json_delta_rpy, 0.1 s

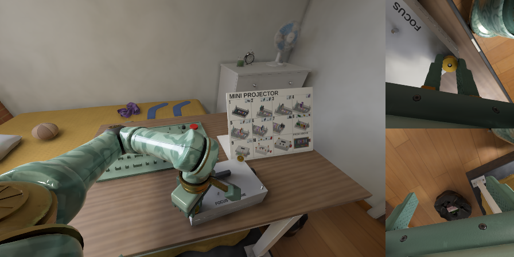R 401 -442 981, 0 0 -100, -56 83 0, 110. L 340 156 884, 0 0 -100, -100 4 0, 22. Base. Head 36 35. Camera 183 51 1284, 66 47 -58, 58 -81 0

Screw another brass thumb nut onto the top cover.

{"left": {"position": {"x": 0.1, "y": 0.0, "z": 2.0}, "rotation": {"roll": 0.0, "pitch": 0.0, "yaw": 12.5}, "grip": 0.30}}
